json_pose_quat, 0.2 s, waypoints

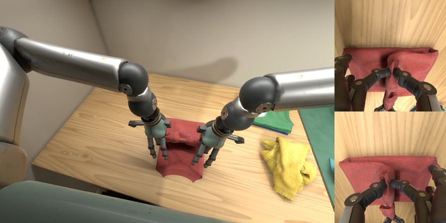R 394 -76 81, 10 21 -97, -99 0 -10, 0, tips 0 -12 143, 23 78 145, 0 6 142, -23 77 145. L 397 76 81, 11 -20 -97, 99 0 11, 0, tips 0 12 142, 23 -78 145, 0 -5 143, -23 -78 145. Base. Head 10 52. Camera 129 13 601, 60 11 -79, 17 -99 0
{"right": {"position": [0.394, -0.076, 0.081], "rotation": [0.109, -0.706, 0.699, 0.036], "gripper": 0.000, "thumb": [0.000, -0.012, 0.143], "index": [0.023, 0.078, 0.145], "middle": [0.000, 0.006, 0.142], "ring": [-0.023, 0.077, 0.145]}, "left": {"position": [0.397, 0.076, 0.081], "rotation": [0.111, 0.705, 0.700, -0.031], "gripper": 0.000, "thumb": [0.000, 0.012, 0.142], "index": [0.023, -0.078, 0.145], "middle": [0.000, -0.005, 0.143], "ring": [-0.023, -0.078, 0.145]}, "base": [0.000, 0.000, 0.000], "head": [0.173, 0.906]}

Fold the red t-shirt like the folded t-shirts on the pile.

{"right": {"position": [0.345, -0.077, 0.055], "rotation": [0.109, -0.706, 0.698, 0.037], "thumb": [0.000, 0.013, 0.130], "middle": [0.000, -0.025, 0.122], "ring": [-0.023, 0.077, 0.146]}, "left": {"position": [0.347, 0.074, 0.054], "rotation": [0.111, 0.706, 0.699, -0.031], "thumb": [0.000, -0.011, 0.129], "middle": [0.000, 0.027, 0.121]}}
